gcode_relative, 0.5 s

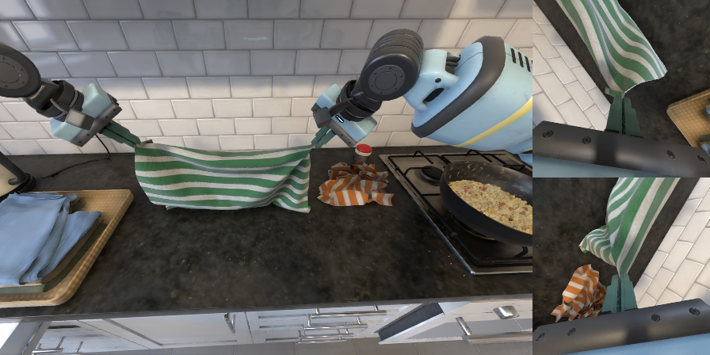R 546 -125 1163, 44 25 -86, 54 69 48, 3. L 547 319 1165, 44 -30 -84, -46 73 -50, 2. Base. Head 0 42. Camera 143 0 1410, 74 0 -67, 0 -100 0

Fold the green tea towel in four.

T1 G91 G1 X-56.4 Y-0.6 Z-41.1 A-0.4 B7.7 C-0.3 S0.4
T2 G91 G1 X-55.2 Y-0.2 Z-43.0 A0.0 B7.6 C0.4 S0.0
